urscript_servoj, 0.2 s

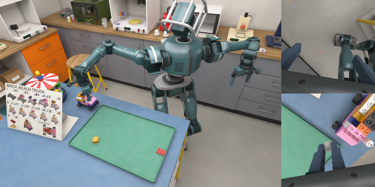R joints 78 135 -83 98 -82 88 43, 77 -657 136, 0 1 -100, -99 -17 0, 14. L joints 133 96 -119 144 -82 102 -130, 249 328 147, 0 1 -100, 0 -100 -1, 110. Torso joints 386. Base. Camera 1003 -520 906, -74 17 -66, 26 96 -5
servoj([1.3646, 2.3577, -1.4522, 1.7040, -1.4229, 1.5274, 0.7489]) # right
rq_move(222) # right
servoj([2.3189, 1.6794, -2.0757, 2.5173, -1.4248, 1.7732, -2.2703]) # left
rq_move(0) # left
set_torso([0.386])
set_base([0.000, 0.000, 0.0000])

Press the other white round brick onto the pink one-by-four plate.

servoj([1.3670, 2.4018, -1.4601, 1.6001, -1.4145, 1.5428, 0.6800]) # right
rq_move(254) # right
servoj([2.3196, 1.6784, -2.0753, 2.5170, -1.4241, 1.7733, -2.2695]) # left
set_base([0.000, 0.000, -0.0002])
